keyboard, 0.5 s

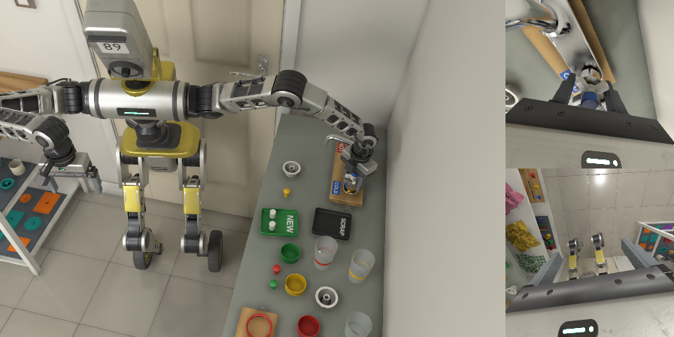R -458 932 743, 0 100 0, -100 0 3, 110. L 353 1120 937, 0 100 0, 59 0 -81, 52. Camera 1190, 1 75 66, 100 -2 0

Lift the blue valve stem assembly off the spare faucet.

L> r5 q11 x21
